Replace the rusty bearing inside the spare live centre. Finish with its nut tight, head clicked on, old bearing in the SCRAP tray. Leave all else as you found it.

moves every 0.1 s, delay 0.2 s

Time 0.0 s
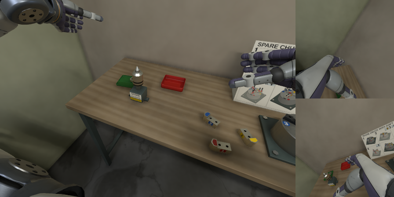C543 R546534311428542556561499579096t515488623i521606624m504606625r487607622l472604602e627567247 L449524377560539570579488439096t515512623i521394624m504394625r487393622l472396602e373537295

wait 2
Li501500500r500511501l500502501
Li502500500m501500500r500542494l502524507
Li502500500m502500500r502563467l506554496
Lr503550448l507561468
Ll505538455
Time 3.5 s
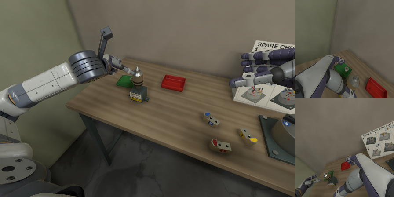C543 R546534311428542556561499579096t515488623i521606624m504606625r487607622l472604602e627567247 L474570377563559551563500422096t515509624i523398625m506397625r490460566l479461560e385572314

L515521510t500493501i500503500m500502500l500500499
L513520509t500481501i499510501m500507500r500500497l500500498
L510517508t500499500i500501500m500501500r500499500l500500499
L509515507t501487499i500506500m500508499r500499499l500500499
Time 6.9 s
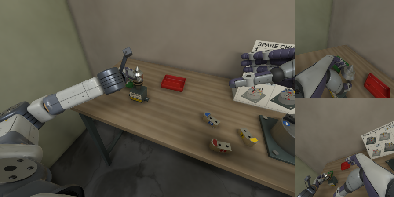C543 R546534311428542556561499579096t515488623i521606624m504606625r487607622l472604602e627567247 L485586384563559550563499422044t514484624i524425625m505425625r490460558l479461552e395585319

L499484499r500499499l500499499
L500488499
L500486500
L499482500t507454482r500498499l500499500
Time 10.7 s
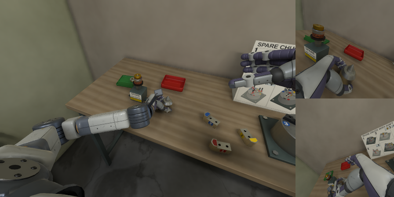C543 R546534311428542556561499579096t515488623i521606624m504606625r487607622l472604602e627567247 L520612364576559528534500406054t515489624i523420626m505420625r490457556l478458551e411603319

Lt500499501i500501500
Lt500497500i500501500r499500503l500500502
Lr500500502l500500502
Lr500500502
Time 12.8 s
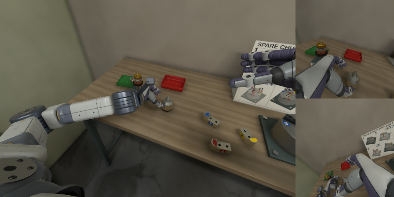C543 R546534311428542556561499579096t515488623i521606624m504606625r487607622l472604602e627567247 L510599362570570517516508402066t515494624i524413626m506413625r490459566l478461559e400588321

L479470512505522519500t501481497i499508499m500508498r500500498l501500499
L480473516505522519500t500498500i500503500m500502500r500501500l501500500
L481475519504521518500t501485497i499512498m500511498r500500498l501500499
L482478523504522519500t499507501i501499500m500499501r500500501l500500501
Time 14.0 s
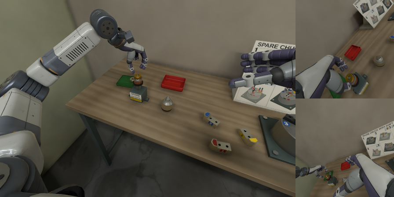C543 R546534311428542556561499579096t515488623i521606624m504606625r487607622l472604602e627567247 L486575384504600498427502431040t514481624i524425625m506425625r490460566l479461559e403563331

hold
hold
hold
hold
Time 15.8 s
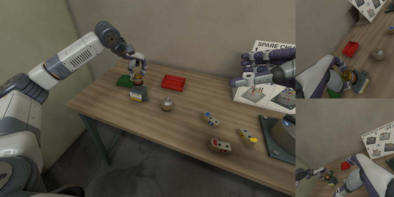C543 R546534311428542556561499579096t515488623i521606624m504606625r487607622l472604602e627567247 L486584385500600500425500434033t515478624i524429625m506430625r490460566l479461559e402565330

Li500504500m500505500
Li500504500m500499500
Li500504500m500499500
Li499500500m500501500
Lt501484497i499507498m500509497r500500498l500500499
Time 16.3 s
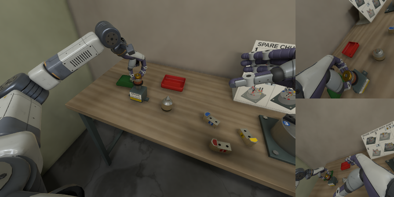C543 R546534311428542556561499579096t515488623i521606624m504606625r487607622l472604602e627567247 L486584385500600500425500434031t515479624i524434625m506433626r490460566l479461559e402565330

Lt502473493i498512496m500514495r500500497l500500497
Lt502477494m500512495l501500497
Lt502474492i498513496m499513495r500500497
Lt503470489i498515495m499516493r500500497l501499498
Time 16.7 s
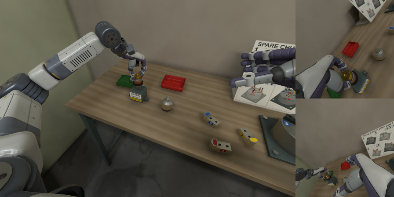C543 R546534311428542556561499579096t515488623i521606624m504606625r487607622l472604602e627567247 L486584385500600500425500434026t515476624i524435625m506435625r490460564l479461558e402565330

Lt503469489l500500498
Lt503467488i497518494m500518493r500500497l500500498
Lt502466487m500518492l500500498
L500500500500498500500t503462484i497521493m500520491r500499497l500499498
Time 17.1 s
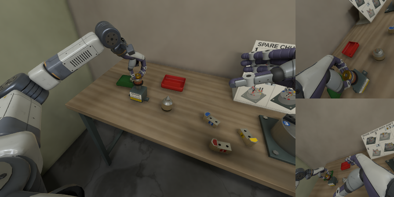C543 R546534311428542556561499579096t515488623i521606624m504606625r487607622l472604602e627567247 L486584385500600500425500434025t516475624i524435625m506435625r490460561l479460555e402565330

L500500500500487500500t504458480i497523491m499522489l500499498
L500500500500474500500t504457480r500499498l500499498
L500500500500467500500m498523489
L499500501500466500500t509458480r499499499l500499499
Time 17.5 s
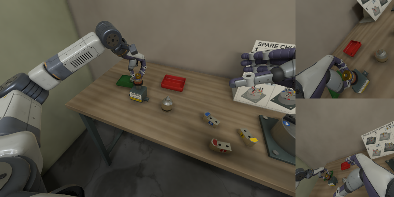C543 R546534311428542556561499579096t515488623i521606624m504606625r487607622l472604602e627567247 L486584385500600500434500425024t513475624i524436625m506435625r490459558l479459552e402565330

L498500502500466500500
L498500502500465501500t515458480r499499499
L499500502500465501500
L499500501500468501500t510468488i496517494m506515493
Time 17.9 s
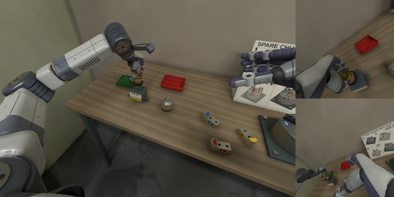C543 R546534311428542556561499579096t515488623i521606624m504606625r487607622l472604602e627567247 L486584385501600500476500403021t508473623i525437625m499439624r490458557l478458551e406565333

L500500501500480500500t500488497i498507498m502504498
L501500501500492500500t494500499i500501499m499498500
L501500501t495502499i500498499m497497499
Lt497504499i500496500m498495500
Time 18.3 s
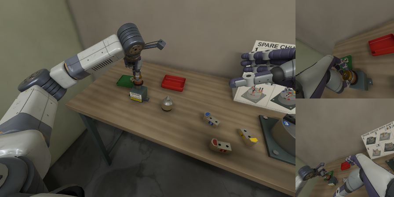C543 R546534311428542556561499579096t515488623i521606624m504606625r487607622l472604602e627567247 L486584385501600501512501401024t512475624i525435625m501438625r490458556l478458551e414565337

Lt501507500i500490500m501489500r500501504l501502503
Lt504506501i499492501m503491501l500501503
Lt505502501i499496500m505494500r500501507l500502505
Lt504504500i499494500m503493500r500501505
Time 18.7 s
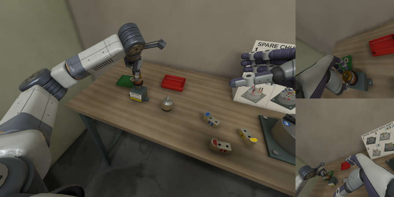C543 R546534311428542556561499579096t515488623i521606624m504606625r487607622l472604602e627567247 L486584385500600501513501401037t510481623i525428625m499429625r490459558l478459553e414565337

L500500502t502505500i499493500m504492500r500501505
L499500505r500500502l501500502
L499500506r500500502
L499500506m501499500l501500502e502496501
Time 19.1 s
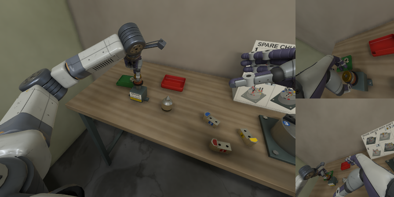C543 R546534311428542556561499579096t515488623i521606624m504606625r487607622l472604602e627567247 L486584386500600501512500401051t514487624i524420625m504420625r490460565l478461557e414565337

L500500506e502497501
L499500507l500500501e502497501
L499501507500500500500l500500501
L499501507
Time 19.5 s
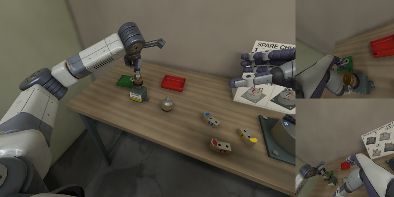C543 R546534311428542556561499579096t515488623i521606624m504606625r487607622l472604602e627567247 L486584389500600500512500401056t514490624i524419625m506419625r490460566l479461559e415565337

L499501505t501494500
Lt501491501
Lt502489501
Lt502488501
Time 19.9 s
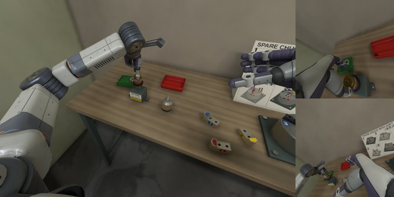C543 R546534311428542556561499579096t515488623i521606624m504606625r487607622l472604602e627567247 L485584390500600500512500401062t514495624i524419625m506419625r490460566l478461560e415565338

Lt502486500
Lt502485500
Lt502484499
Lt502483499
Lt502482499
L502501505t502482499
L507501509t502481499
L509501513t502480498
L505501518t501479498
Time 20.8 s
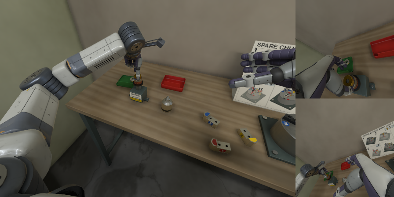C543 R546534311428542556561499579096t515488623i521606624m504606625r487607622l472604602e627567247 L486584390500600500512500401060t514493624i524419625m506419625r490460566l478461560e415565338

L498501518t498480498
L491500515t496491499
L488499509500500500500t497502500
L487499504t498511501
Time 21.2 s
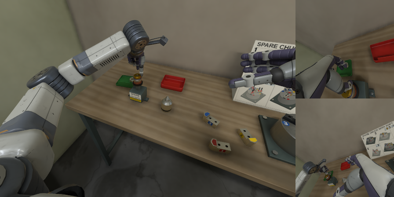C543 R546534311428542556561499579096t515488623i521606624m504606625r487607622l472604602e626567247 L488584395500600500513500401042t518476623i524419625m506419625r490460566l478461560e419564339

L488500499t499513501
L489501493t499510501
L491501488t498511501
L497501484t498513501
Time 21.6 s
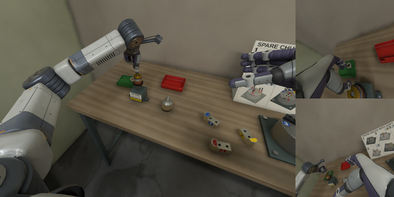C543 R546534311428542556561499579096t515488623i521606624m504606625r487607622l472604602e627567247 L483583398500600500513500401045t516479623i524419625m506419625r490460566l478461560e416564338

L505501484t499516501
L512501486t503516501
L516500491t506514500
L518500498t510508500
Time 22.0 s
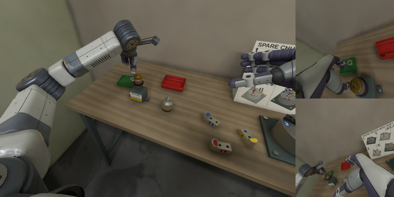C543 R546534311429542556561499579096t515488623i521606624m504606625r487607622l472604602e627567247 L481584393500600500513500401049t510483624i524419625m506419625r490460566l478461560e414565336

L516500505t510501500
L512500511t509496501
L506500515t505493501
L499500516t502491501e503494502
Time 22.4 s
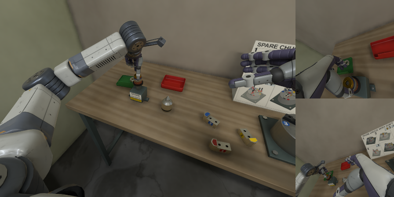C543 R546534311428542556561499579096t515488623i521606624m504606625r487607622l472604602e627567247 L487584392500600500512500401065t514499624i524419625m506419625r490460566l478461560e417565339

L493500513t499488500e496496499
L487500509t496488500
L484500503t494490500
L482500497t492494500
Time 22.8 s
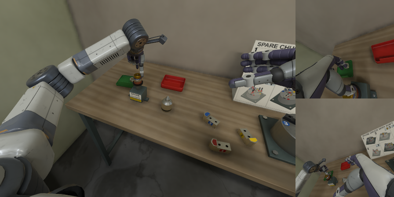C543 R546534311428542556561499579096t515488623i521606624m504606625r487607622l472604602e626567247 L487583397500600500513500401061t524494625i524419625m506419625r490460566l478461560e419563339

L485501491t490499500
L491501486t488505500
L500501484t489509500
L507501484t492513500
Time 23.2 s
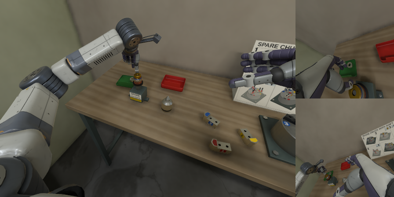C543 R546534311428542556561499579096t515488623i521606624m504606625r487607622l472604602e627567247 L482583397500600500513500401044t521478624i524419625m506419625r490460566l478461560e415564337

L512501488t498514501
L516501493t503514501
L518500499t508511501
L517500506t512505501
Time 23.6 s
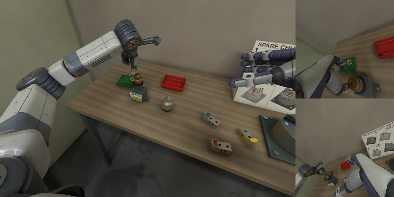C543 R546534311428542556561499579096t515488623i521606624m504606625r487607622l472604602e627567247 L483583392500600500513500401050t504484623i524419625m506419625r490460566l478461560e414564337

L511501512t514498502
L505501517t513492501
L496502517t507488501
L490501513t502486500
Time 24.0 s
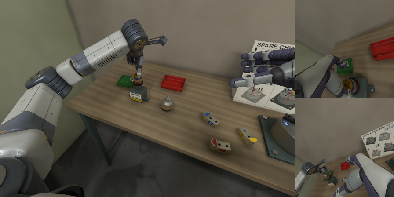C543 R546534311428542556561499579096t515488623i521606624m504606625r487607622l472604602e627567248 L488583393500600500512500401067t513501624i524419625m506419625r490460566l478461560e419564340

L486500507t497487500
L484500501t495490500
L484501495t490494500
L487501489t490500500
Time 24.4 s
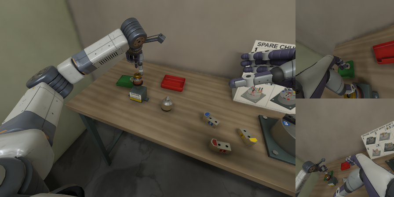C543 R546534311428542556561499579096t515488623i521606624m504606625r487607622l472604602e626567247 L486583398500600500513500401055t527489624i524419625m506419625r490460566l478461560e418564339

L493501485t488505500
L501501484t490511501e493499497
L509501485t493515501e499497500
L514501489t499517501e506498503
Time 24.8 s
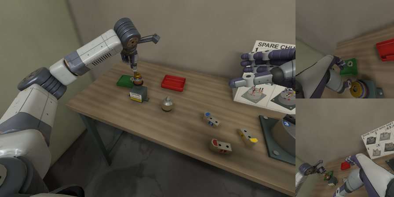C543 R546534311428542556561499579096t515488623i521606624m504606625r487607622l472604602e627567247 L481582395500600500513500401041t516474623i524419625m506419625r490460566l478461560e414564337

L515501493t504515501e509501504
Lt510511501
Lt512504501
Lt512499501
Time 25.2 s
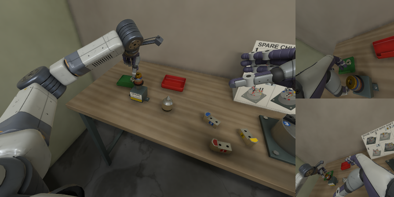C543 R546534311429542556561499579096t515488623i521606624m504606625r487607622l472604602e627567247 L484583391500600500512500401058t504491623i524419625m506419625r490460566l478461560e415563338

Lt510496501
Lt508493501
Lt506491501
Lt504489501
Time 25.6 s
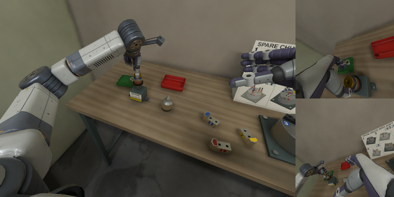C543 R546534311428542556561499579096t515488623i521606624m504606625r487607622l472604602e627567247 L485582391500600500512500401064t514498624i524419625m506419625r490460566l478461560e415563338

Lt503488501
Lt502487500
Lt501486500
Lt501485499
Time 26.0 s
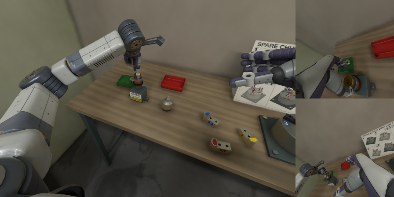C543 R546534311428542556561499579096t515488623i521606624m504606625r487607622l472604602e627567247 L485582391500600500512500401062t518496625i524419625m506419625r490460566l478461560e415564338

Lt500484499
L503501504t500483499
L507500507t500482499
L509500511t501481499
L506500515t500480499
